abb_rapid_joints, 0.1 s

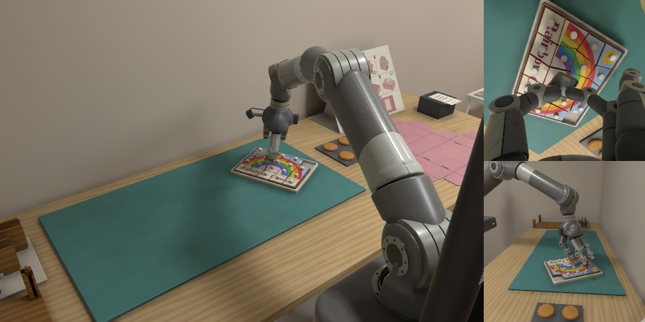R joints 17 54 -7 61 -10 69 -2, 757 -248 88, 12 0 -99, 73 -68 9, 5, tips 0 -17 158, 30 103 174, 0 11 160, -30 104 172. Torso joints 770. Base. Camera -216 596 806, 70 -51 -51, -59 -81 0
MoveAbsJ [16.9,53.9,-6.9,61.2,-9.7,69.2,-1.6], vmax, fine, tool0;
g_MoveTo 4.6;
Set_thumb [0.0,-16.6,158.3];
Set_index [30.3,102.7,173.5];
Set_middle [0.0,11.2,160.4];
Set_ring [-30.3,104.4,172.2];
Set_torso [770.2];
Set_base [0.0,0.0,0.0];

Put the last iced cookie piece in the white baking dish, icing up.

MoveAbsJ [22.8,53.8,-4.6,61.3,-11.1,70.3,-9.1], vmax, fine, tool0;
g_MoveTo 0.0;
Set_thumb [0.0,-10.9,155.2];
Set_index [30.3,108.1,169.8];
Set_middle [0.0,3.6,155.4];
Set_ring [-30.3,101.9,173.6];
